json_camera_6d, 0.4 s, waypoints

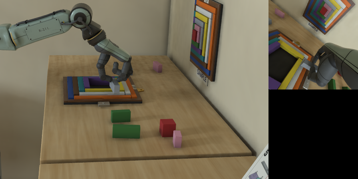R -65 -24 1507, -6 95 31, 99 1 17, 6, tips 22 37 129, 25 69 132, 8 54 76, -13 52 68. Base. Camera 542, 5 -94 -33
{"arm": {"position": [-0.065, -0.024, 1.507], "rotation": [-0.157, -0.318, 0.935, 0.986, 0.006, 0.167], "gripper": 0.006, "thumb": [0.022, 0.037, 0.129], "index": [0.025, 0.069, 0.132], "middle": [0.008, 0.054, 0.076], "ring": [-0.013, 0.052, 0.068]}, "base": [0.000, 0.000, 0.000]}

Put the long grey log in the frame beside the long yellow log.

{"arm": {"position": [-0.068, -0.053, 1.597], "rotation": [-0.156, -0.323, 0.933, 0.986, -0.001, 0.165], "gripper": 0.000, "thumb": [0.023, 0.045, 0.126], "index": [0.025, 0.062, 0.128], "middle": [0.008, 0.053, 0.076], "ring": [-0.013, 0.052, 0.068]}, "base": [0.000, 0.000, 0.000]}
